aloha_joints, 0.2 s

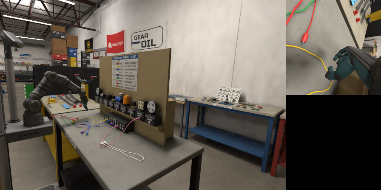R joints -11 25 0 101 21 31 -89, 526 110 958, 25 -37 -89, 25 92 -31, 14, tips 14 21 90, 14 58 91, 5 36 62. Torso joints 579. Base. Camera -23 -1434 1383, 64 76 -15, 77 -64 4
[-0.199, 0.442, -0.004, 1.771, 0.365, 0.542, -1.545, 0.17, 0.014, 0.021, 0.090, 0.014, 0.058, 0.091, 0.005, 0.036, 0.062, 0.579, 0.000, 0.000, 0.000]

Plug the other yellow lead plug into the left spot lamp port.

[-0.423, 0.329, -0.203, 1.965, 0.257, 0.357, -1.069, 0.18, 0.015, 0.020, 0.090, 0.014, 0.058, 0.091, 0.005, 0.036, 0.062, 0.579, 0.000, 0.000, 0.000]
